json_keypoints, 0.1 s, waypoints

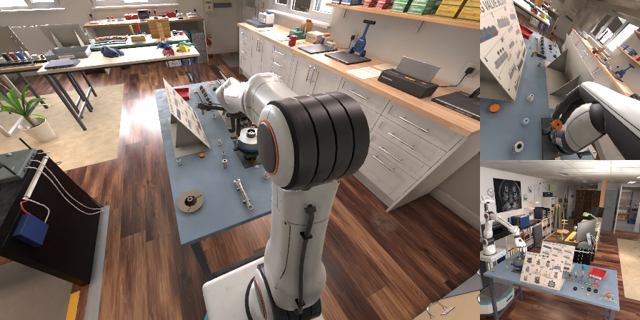R 661 -110 168, 0 0 -100, 86 -51 0, 21, tips 19 43 177, 34 85 178, 9 85 178, -15 61 79, -31 60 72. Base. Head -22 45. Camera 17 125 689, 66 -27 -71, -37 -93 0
{"arm": {"points": [661.0, -109.4, 288.5, 643.7, -99.3, 168.4, 678.5, -120.2, 168.5], "thumb": [19.4, 42.9, 176.6], "index": [34.0, 84.8, 177.6], "middle": [9.0, 84.9, 178.1], "ring": [-14.6, 60.9, 79.4], "little": [-31.2, 59.6, 72.1]}, "base": [0.0, 0.0, 0.000], "head": [-0.384, 0.782]}

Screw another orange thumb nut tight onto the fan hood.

{"arm": {"points": [661.3, -108.5, 288.3, 639.3, -96.4, 168.2, 683.3, -122.4, 168.4], "thumb": [20.5, 36.6, 176.5], "index": [34.0, 92.6, 177.7], "middle": [9.1, 94.8, 178.1], "ring": [-14.6, 59.9, 81.4], "little": [-31.2, 58.6, 74.1]}, "base": [0.2, 0.3, 0.001]}
